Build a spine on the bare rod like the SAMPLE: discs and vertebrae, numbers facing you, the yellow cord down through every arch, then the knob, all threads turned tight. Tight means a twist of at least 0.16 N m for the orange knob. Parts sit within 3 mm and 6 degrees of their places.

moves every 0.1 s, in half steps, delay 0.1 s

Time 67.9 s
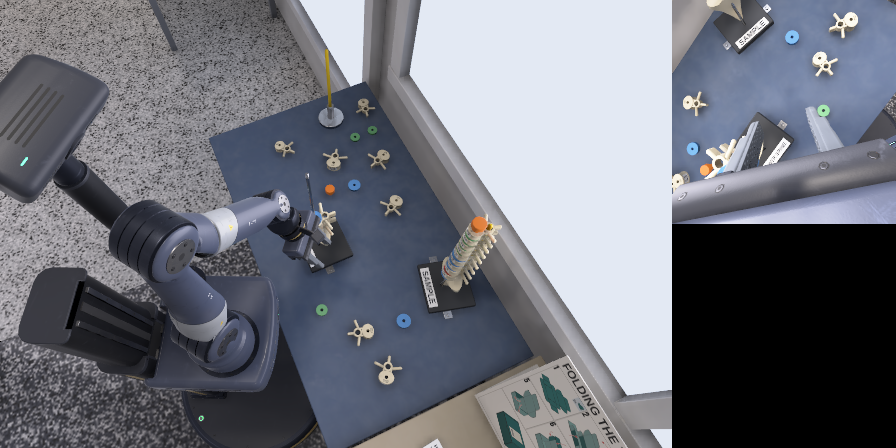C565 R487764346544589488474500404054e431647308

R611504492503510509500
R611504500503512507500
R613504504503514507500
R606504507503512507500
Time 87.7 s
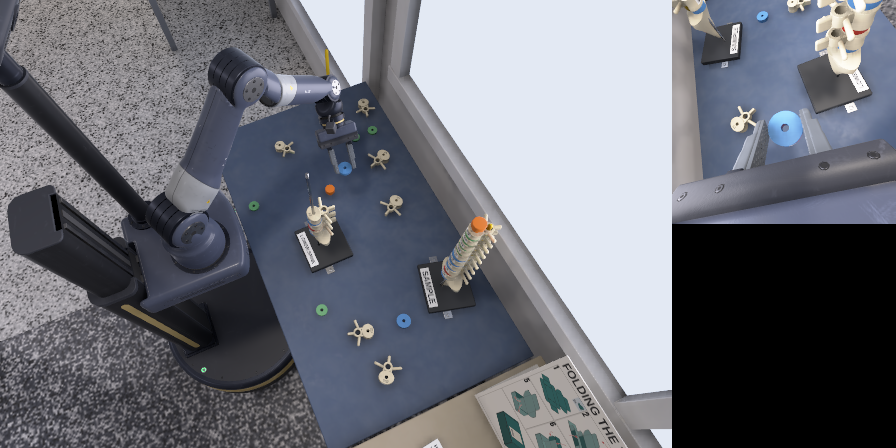C565 R498776417522575437406500466040e443673409

R476400462
R476398462
R476398462
R476402460
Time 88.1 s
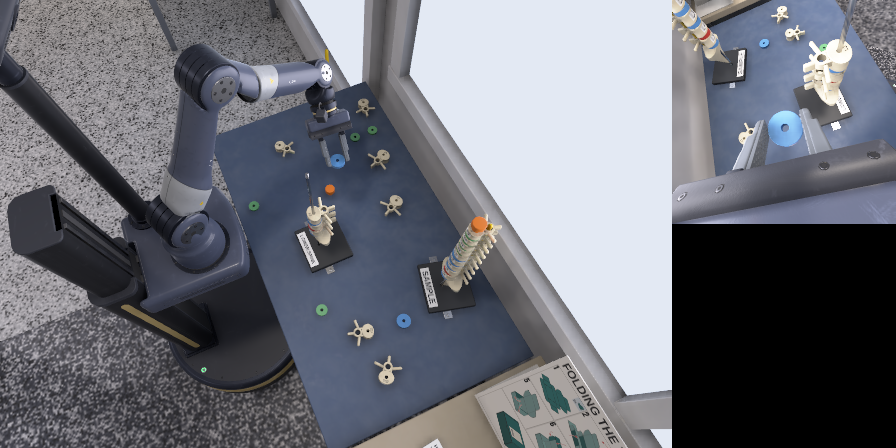C565 R493754409522575437406500466040e433660396

R476402458
R475402453
R472406449
R471408445
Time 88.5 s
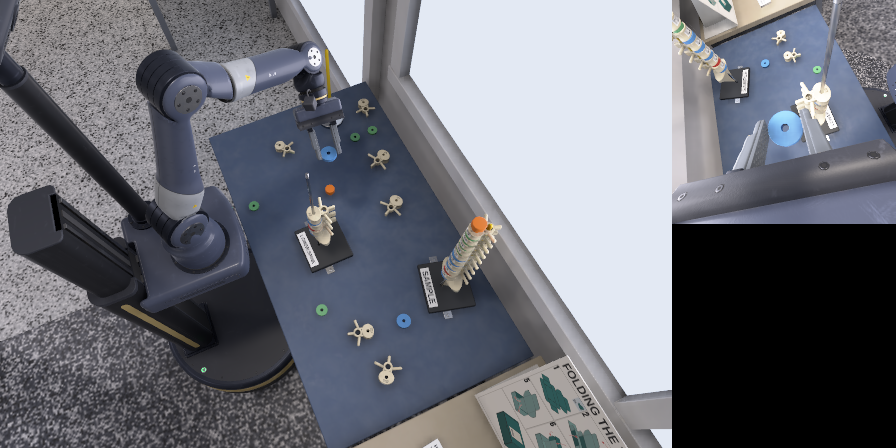C565 R488733400522575437406500466040e421651383

R470416436
R467428428
R469444426
R474462435
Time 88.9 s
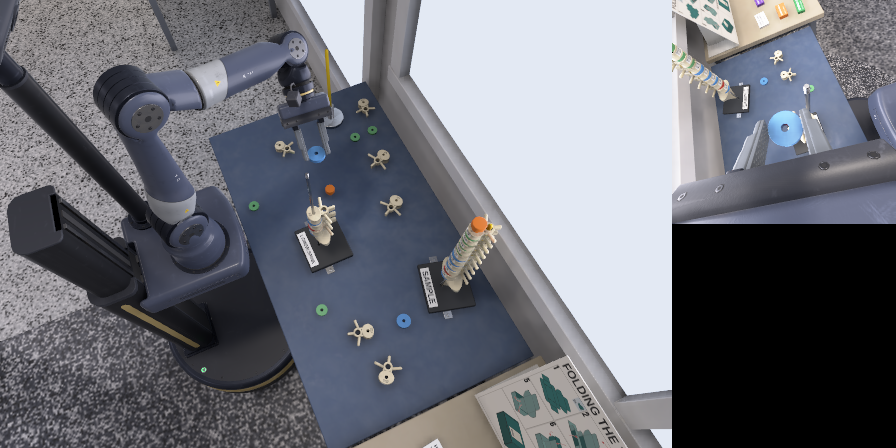C565 R482715387522575437406500466040e408647370

R481484452
R487500468
R494504485
hold
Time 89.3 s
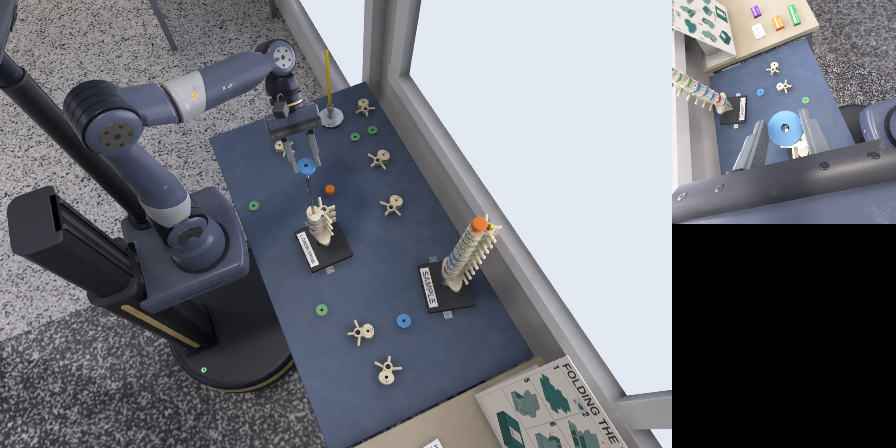C565 R478710376522574437406500467040e400646362

hold
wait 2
R502500498
hold
R502500500
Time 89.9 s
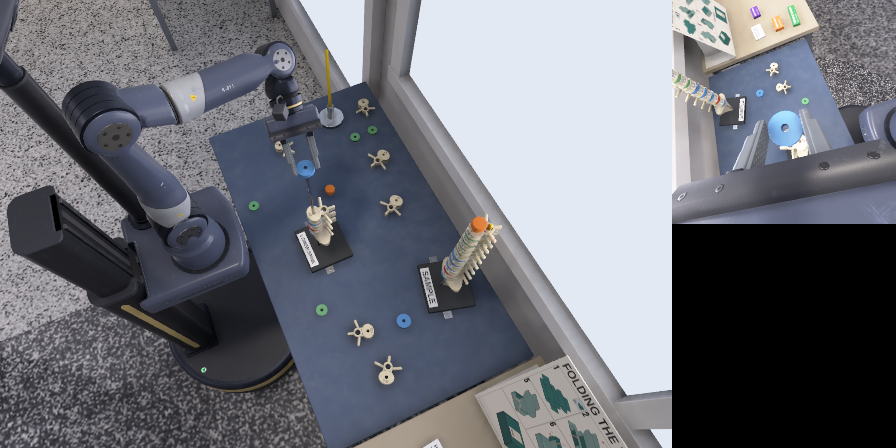C565 R478711376522574437406500467040e400646362

hold
hold
R500500498
R500506498
R498516498
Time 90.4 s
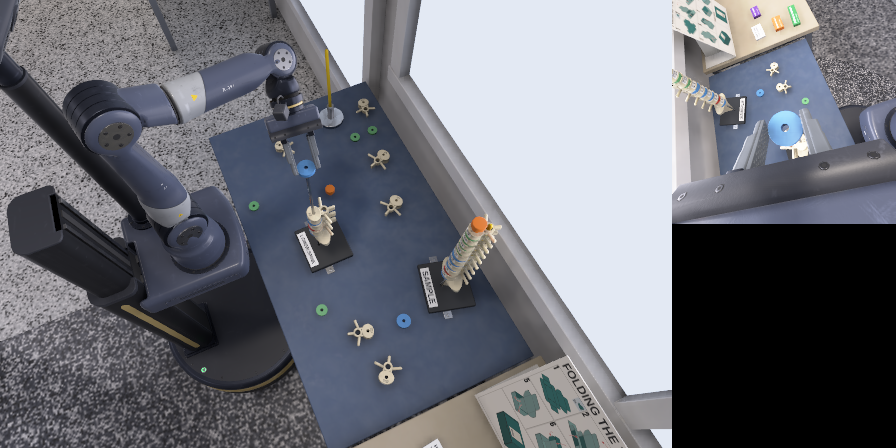C565 R478711376522574437406500467040e400646362

R498522498500500502500
R500522498
R500530498
R500544500
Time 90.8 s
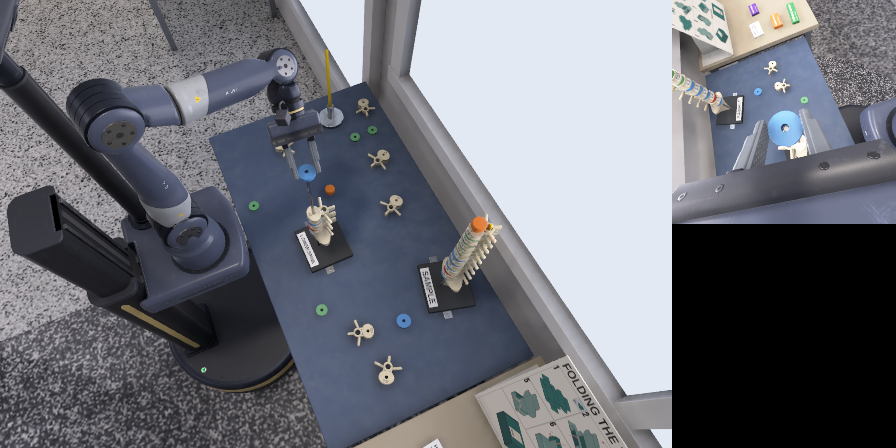C565 R478716376521574437406499467040e401646363

R500558500
R500570500
R500578498
R500580498
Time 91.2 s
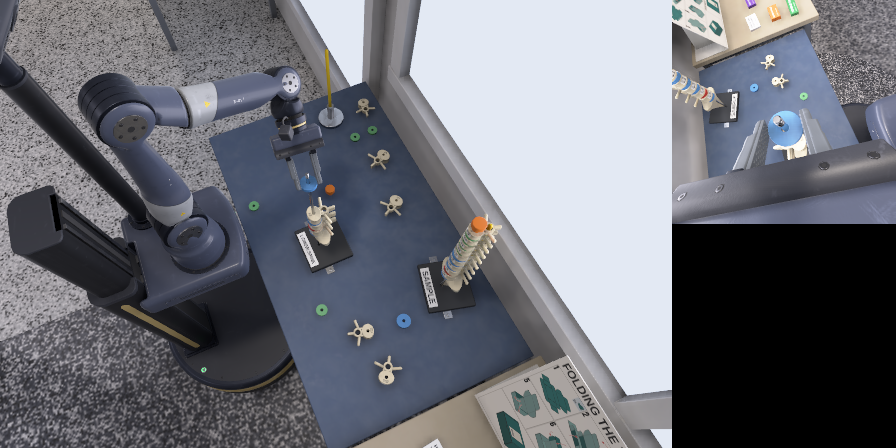C565 R478729376521574436406499467040e405646366

R500578500
R500580500
R500578500
R500578498
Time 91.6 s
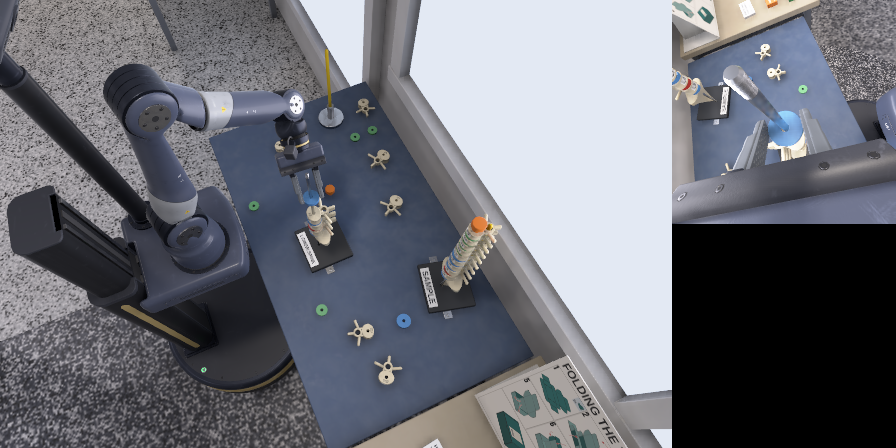C565 R478747376521574436406499467040e413648373

R498570498
R500560500
R500546500
R500532500
